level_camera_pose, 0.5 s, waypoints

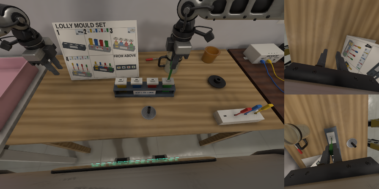R 132 325 364, 0 100 0, 2 0 -100, 11. L -384 356 367, 0 100 0, -1 0 100, 28. Base. Head -4 57. Camera 527, 0 84 55, 100 0 0
R533581341500600500502500400011 L404589342500600500499500600028 B500500500 E500500

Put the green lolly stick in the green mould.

R533594341500600500501500400000 L404589341501600500499500600028 B499500500
